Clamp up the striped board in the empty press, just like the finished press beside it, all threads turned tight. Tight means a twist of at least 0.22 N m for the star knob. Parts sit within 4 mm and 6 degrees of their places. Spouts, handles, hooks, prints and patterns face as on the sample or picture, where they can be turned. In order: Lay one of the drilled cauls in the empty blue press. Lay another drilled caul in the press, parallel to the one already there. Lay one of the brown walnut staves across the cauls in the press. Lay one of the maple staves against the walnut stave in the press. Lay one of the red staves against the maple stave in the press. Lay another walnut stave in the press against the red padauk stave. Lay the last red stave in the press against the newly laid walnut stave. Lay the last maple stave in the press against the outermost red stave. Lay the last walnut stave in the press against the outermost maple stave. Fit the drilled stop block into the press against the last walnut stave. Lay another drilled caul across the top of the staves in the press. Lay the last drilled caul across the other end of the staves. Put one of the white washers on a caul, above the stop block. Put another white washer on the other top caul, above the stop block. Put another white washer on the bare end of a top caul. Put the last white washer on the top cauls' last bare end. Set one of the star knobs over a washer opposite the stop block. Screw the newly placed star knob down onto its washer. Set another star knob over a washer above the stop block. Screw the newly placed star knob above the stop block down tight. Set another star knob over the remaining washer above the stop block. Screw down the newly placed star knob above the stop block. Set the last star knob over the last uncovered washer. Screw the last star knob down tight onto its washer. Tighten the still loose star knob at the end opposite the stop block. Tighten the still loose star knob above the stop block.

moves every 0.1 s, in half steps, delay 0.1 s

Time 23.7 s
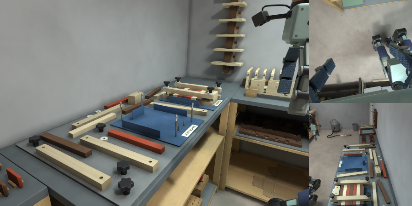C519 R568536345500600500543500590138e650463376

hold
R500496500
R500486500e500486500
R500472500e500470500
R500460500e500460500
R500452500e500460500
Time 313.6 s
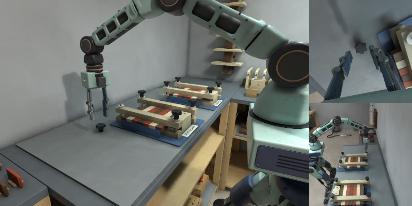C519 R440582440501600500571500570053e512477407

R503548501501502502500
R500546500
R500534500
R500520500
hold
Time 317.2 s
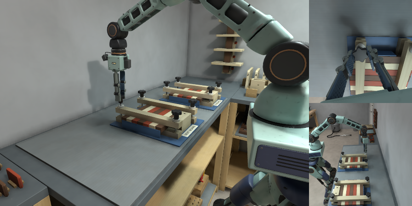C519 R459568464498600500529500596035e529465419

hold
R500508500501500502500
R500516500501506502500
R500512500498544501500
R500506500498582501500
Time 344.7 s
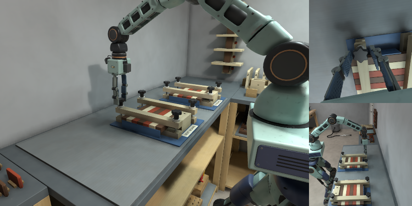C519 R459571464497600501523500597050e529466420

R501500497504394498500
R502500499504394498500
R500500500502396499500
R500500500502394499500
R500500500504394498500
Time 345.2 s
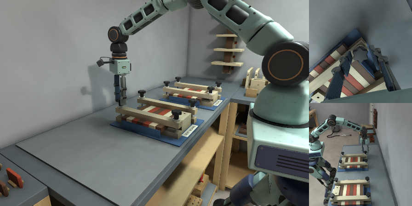C519 R459571464497600501438498578050e532467424

R500500500504394498500
R500500500502396499500
R500502500502396499500
R500500500504392500500e518514527
R500500500504394500500
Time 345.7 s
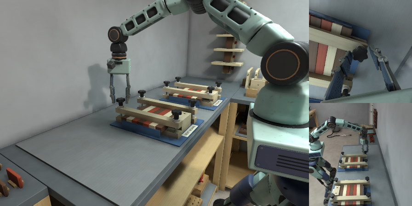C519 R459571464498600501401498489050e536470430

R501500502502394499500
R498500501502400499500
R500500500502438499500
hold
R500500500500498500500
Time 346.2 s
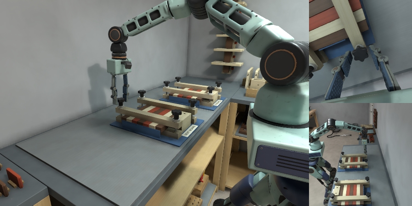C519 R459571464497600501437499422050e539473435

hold
hold
R500500500500504500460
R500500500500510500460
R500500500500524500460
R500500500498544501460
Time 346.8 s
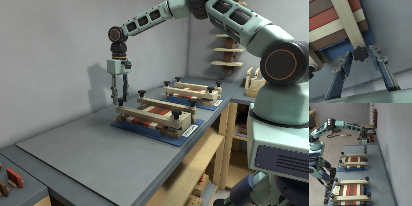C519 R459571464497600501435499424043e539473435

R500500500498568501490
R500500500498590501490
R499500498496598502490
R499500498496598502500
R499500498497600503500
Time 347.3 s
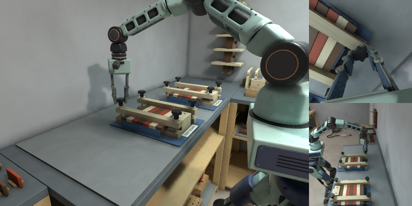C519 R459571464498600500400498491035e536470430

R497500499498598501500
R497500499498600501500
R497500499498598501500
R497500499496600502500
R497500499496600502500
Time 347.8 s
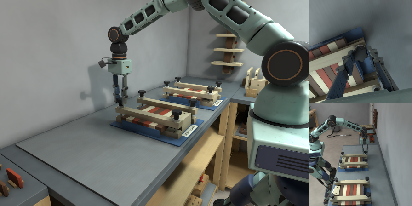C519 R459571464498600501434498575035e532467424

R496500500496600502500
R496500500494598502500
R496500500495600504500
R496500502495600504500
R496500502495598504500
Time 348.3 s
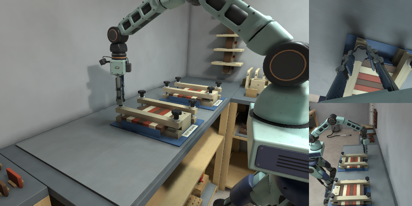C519 R459572464498600502514498599035e529466419

R496500502495600504500e493498490
R496500502495602504500
R496500502496600506500
R496500502496600506500
R496500502496594506500
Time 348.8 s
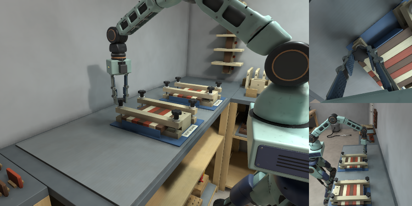C519 R459572463499600502588500547035e525466414

R497500503498558505500
hold
hold
hold
R499500503500544504500
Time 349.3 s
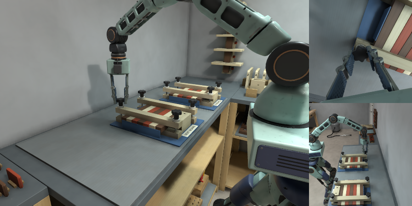C519 R459572463499600501600501504035e522466412

R499500503498588505500
R499500503498602505500
R499500503498596505500
R499500503500562504500
R499500503499524503500
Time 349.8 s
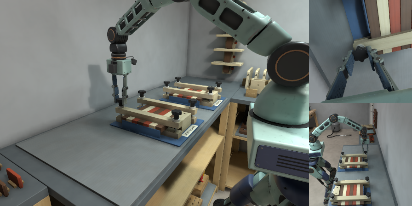C519 R459572464498600501580502440035e520467408

R499500503501506502500
hold
hold
R499500503499534503500
R499500503499566503500
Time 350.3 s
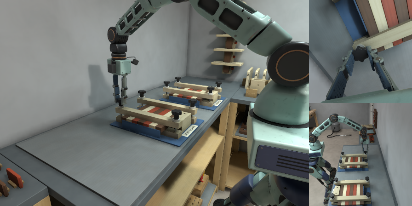C519 R459572464498600501572502430035e519467407

R498500501499578503500
R500500500497572503500
R500500500497546503500
R500500500499518503500
hold
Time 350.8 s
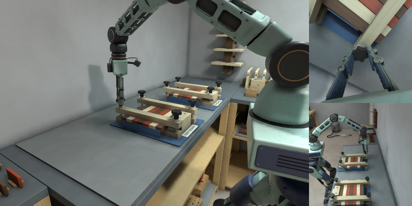C519 R459572464498600501527502404035e517467404

hold
R500500500499504503515
hold
hold
hold
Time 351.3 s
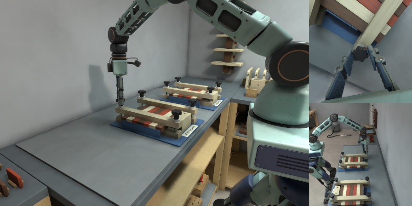C519 R459572464497600501525502403046e517467404

R500498500
R501480502
R501462502500498500500
R504458505499490498500
R507468510499482498500
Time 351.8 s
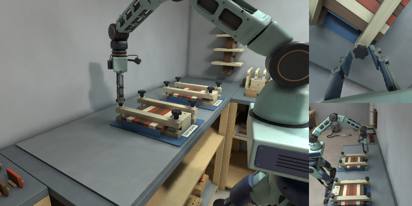C519 R459566464497600501526502404050e519465404

R510480518500474500500
R514490522500468500500
R516496523499464498500
R516498522499462498500
R515496524500464500500
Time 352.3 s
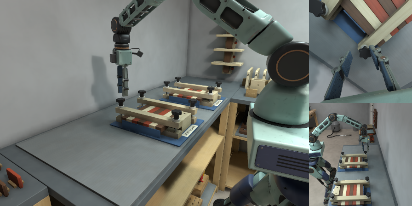C519 R463562469498600500552501415050e522465409

R514496522500464500500
R516498523500464500500
R516500522500464500500
R514498522502464499500
R514498522502464499500
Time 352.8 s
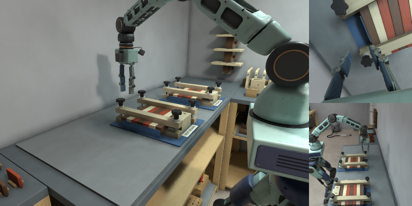C519 R467561475498600499578501438050e525465414

R515500524500464500500
R515500526500464500500
R515500524500464500500
R515500520499464498500
R516502522501464497500
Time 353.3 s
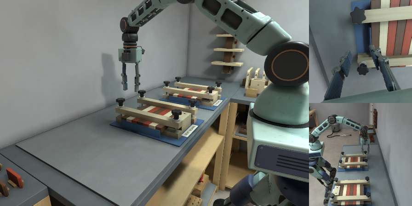C519 R470561481499600499594501465050e527466418

R515502524502464499500
R515500524500464500500
R515500524500464500500
R516502523500464500500
R515502520500464500500
